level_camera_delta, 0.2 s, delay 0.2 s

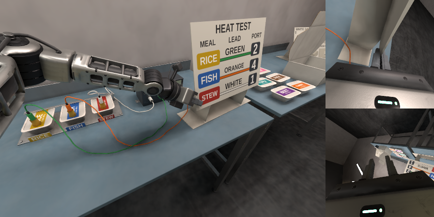R 505 79 -154, 62 42 66, -71 66 25, 32. L 135 291 410, 80 54 27, 49 -31 -82, 3. Base. Head 17 38. Camera 421, 0 61 79, 100 0 0

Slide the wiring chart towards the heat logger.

R500500500 L458500487500488500498 B500500500
